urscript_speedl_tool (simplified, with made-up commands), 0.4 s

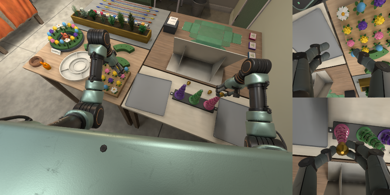R 437 626 325, 0 100 0, -97 0 22, 18, tips 0 -18 145, 12 17 146, -12 18 146. L -177 586 462, 8 99 8, -74 1 67, 50, tips 0 34 146, 12 -33 147, -12 -33 147. Base. Camera 815, 0 90 44, 100 0 0

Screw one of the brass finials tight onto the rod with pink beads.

right: speedl(in_tool([0.002, 0.001, 0.000, 0.00, 0.01, 2.09]), a=5)
right: rq_move(248)
right: set_thumb([0.000, 0.000, 0.000])
right: set_index([0.000, 0.000, 0.000])
right: set_middle([0.000, 0.000, 0.000])
left: speedl(in_tool([0.000, 0.000, 0.000, 0.00, 0.00, 0.00]), a=5)
left: rq_move(154)
left: set_thumb([0.000, 0.000, 0.000])
left: set_index([0.000, 0.000, 0.000])
left: set_middle([0.000, 0.000, 0.000])
set_base([0.000, 0.000, 0.000])
